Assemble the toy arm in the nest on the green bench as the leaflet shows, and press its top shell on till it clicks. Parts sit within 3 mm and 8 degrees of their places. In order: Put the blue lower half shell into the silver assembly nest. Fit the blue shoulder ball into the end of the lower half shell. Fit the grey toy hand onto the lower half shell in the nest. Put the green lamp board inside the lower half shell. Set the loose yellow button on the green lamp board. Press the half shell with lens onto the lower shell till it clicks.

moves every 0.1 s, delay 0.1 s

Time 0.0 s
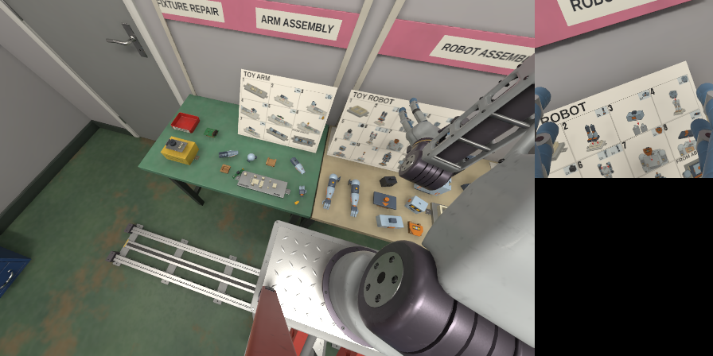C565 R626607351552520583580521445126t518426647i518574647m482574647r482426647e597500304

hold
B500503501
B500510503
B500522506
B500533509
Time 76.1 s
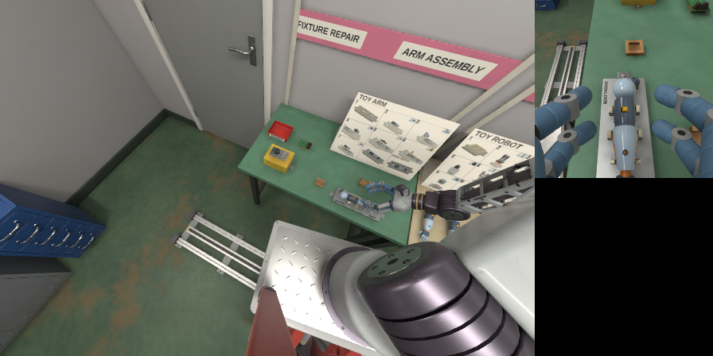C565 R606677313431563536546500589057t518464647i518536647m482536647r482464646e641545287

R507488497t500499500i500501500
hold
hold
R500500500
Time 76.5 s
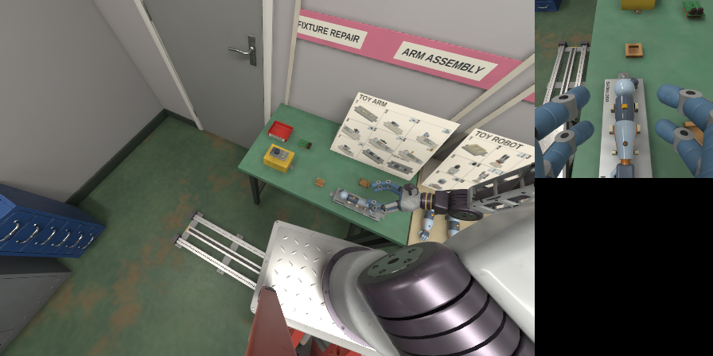C565 R608673312431563535546500589060t518462647i518538646m482538647r482462647e641540284

hold
hold
hold
hold
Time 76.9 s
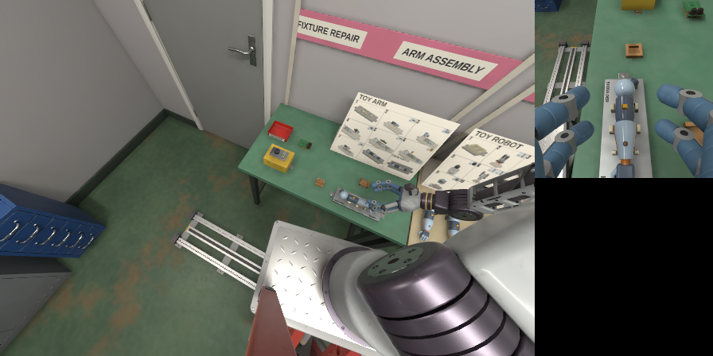C565 R608673312431563535546501589060t518462647i518538646m482538647r482462647e641540284

hold
hold
hold
hold
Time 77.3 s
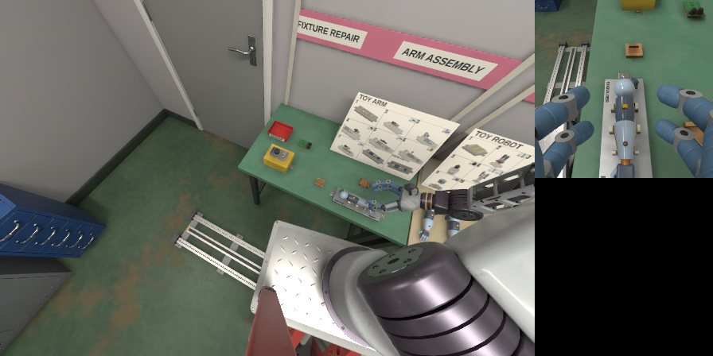C565 R608673312431563535546501589060t518462647i518538646m482538647r482462647e641540284

done
